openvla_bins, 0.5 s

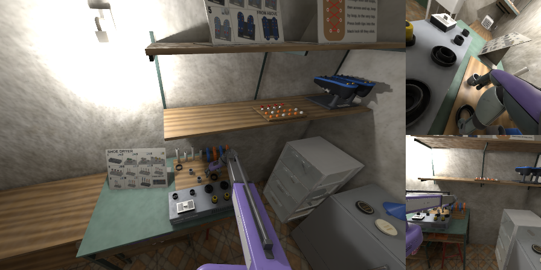R 76 300 1002, -1 80 60, -100 2 -3, 78, tips 15 1 122, 24 94 122, 6 94 123, -9 32 79, -18 32 70. Base. Camera 922, 0 -80 -60

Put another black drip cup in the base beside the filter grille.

136 132 157 128 125 124 213 128 128 128 128 128 128 128 128 128 128 128 128 128 128 128 128 128 128
